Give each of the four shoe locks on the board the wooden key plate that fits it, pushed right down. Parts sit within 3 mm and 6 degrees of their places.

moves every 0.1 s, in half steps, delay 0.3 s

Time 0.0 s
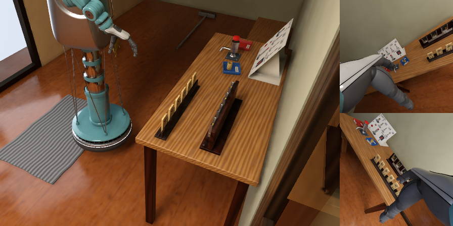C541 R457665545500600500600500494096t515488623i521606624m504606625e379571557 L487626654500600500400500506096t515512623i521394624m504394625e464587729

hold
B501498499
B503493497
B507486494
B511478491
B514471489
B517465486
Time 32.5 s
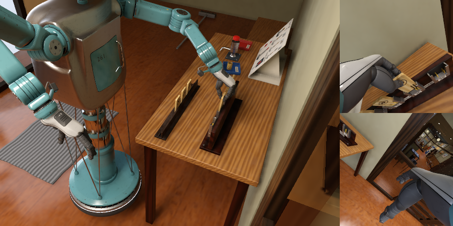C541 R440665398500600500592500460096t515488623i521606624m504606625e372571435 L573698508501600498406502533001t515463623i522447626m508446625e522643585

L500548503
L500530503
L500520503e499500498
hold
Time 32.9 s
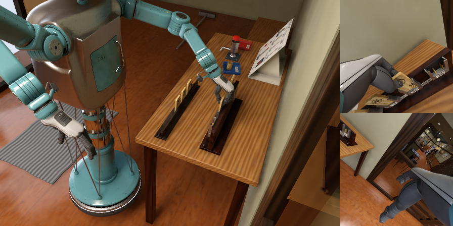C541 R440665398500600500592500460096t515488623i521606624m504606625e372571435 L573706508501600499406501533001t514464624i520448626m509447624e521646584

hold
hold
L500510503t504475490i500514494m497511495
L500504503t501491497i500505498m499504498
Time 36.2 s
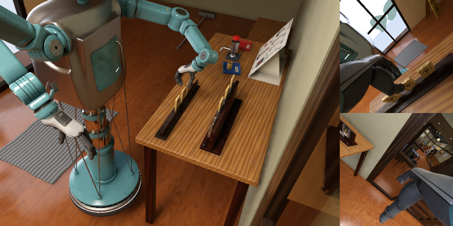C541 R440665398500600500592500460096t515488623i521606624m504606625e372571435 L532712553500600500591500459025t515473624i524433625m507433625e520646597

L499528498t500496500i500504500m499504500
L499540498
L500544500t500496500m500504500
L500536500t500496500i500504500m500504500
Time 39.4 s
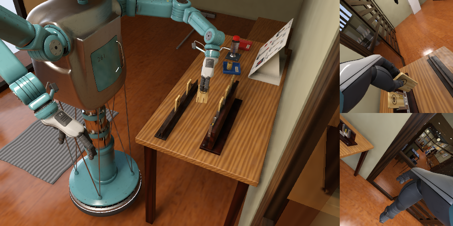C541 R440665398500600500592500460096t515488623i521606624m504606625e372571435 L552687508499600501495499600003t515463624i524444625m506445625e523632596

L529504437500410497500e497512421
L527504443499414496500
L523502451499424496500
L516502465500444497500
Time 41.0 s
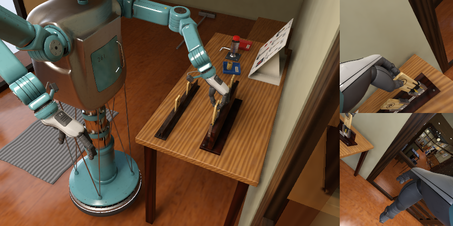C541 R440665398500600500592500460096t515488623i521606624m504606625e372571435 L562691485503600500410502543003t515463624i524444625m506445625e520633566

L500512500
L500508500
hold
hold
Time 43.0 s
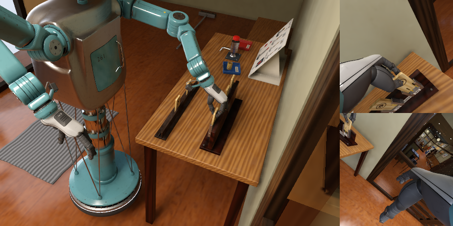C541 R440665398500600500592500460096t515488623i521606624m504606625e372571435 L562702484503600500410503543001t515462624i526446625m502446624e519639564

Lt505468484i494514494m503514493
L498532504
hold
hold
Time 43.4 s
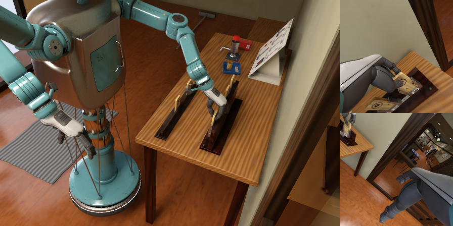C541 R440665398500600500592500460096t515488623i521606624m504606625e372571435 L562705484504600499410504543001t514463624i525446625m502447623e518640564

L501518504t504475489i498511495m504512494
L501506504t501491498i500504499m502504499
L501500504t500501500i501500500m499500500
L500492503t500501500i500499500m498499500
L500474503t500501499i500498499m498499499
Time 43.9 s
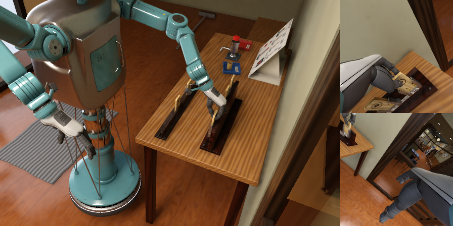C541 R440665398500600500592500460096t515488623i521606624m504606625e372571435 L562704484503600500410503544002t514463624i522445625m503446624e518640564

L498452501t500502499i499498499m499498499e506468508
L488436504t500506500i500493500m500493500e509458518
L473430511t501512501i500488501m501485501e513456526
L453434522t501516501i501484501m503482501
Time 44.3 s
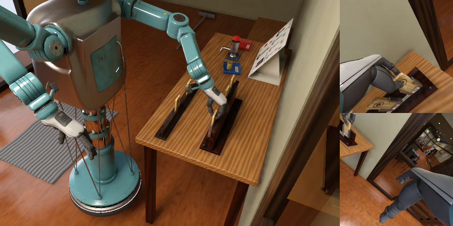C541 R440665398500600500592500460096t515488623i521606624m504606625e372571435 L562699485503600500410503543007t514465624i523443624m500444624e519637565

L434442529t501514500i501485500m504484501
L423460535m503491501
L420476535t500504500m504496500
L425490534e505486532
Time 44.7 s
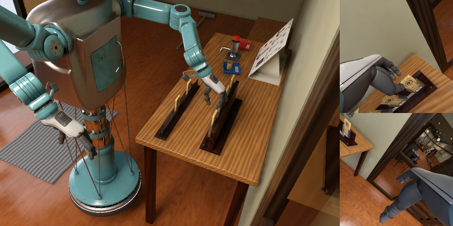C541 R440665398500600500592500460096t515488623i521606624m504606625e372571435 L555687488503600500410503543034t515478624i523430625m502428625e522629573

L429498530m502500500e503488523
L447502524
L466502514
L483502508
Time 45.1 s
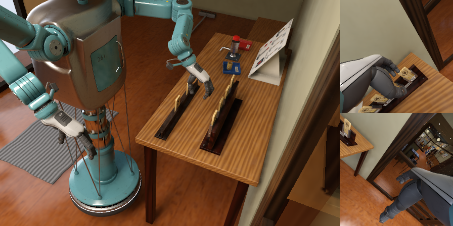C541 R440665398500600500592500460096t515488623i521606624m504606625e372571435 L539682495504600500410503543046t515484624i524422625m506422625e523626580

hold
hold
hold
hold
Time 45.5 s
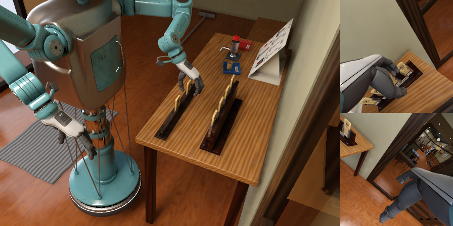C541 R440665398500600500592500460096t515488623i521606624m504606625e372571435 L532682498503600500410503543046t515484624i524422625m506422625e523626581

hold
hold
hold
hold
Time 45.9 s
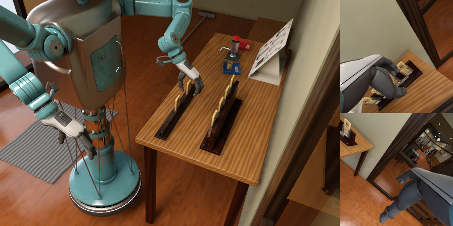C541 R440665398500600500592500460096t515488623i521606624m504606625e372571435 L532682498503600500410502543046t515484624i524422625m506422625e523626581

hold
hold
hold
hold
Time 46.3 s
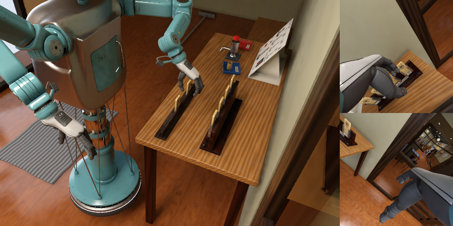C541 R440665398500600500592500460096t515488623i521606624m504606625e372571435 L532682498503600500410502543046t515484624i524422625m506422625e523626581

done
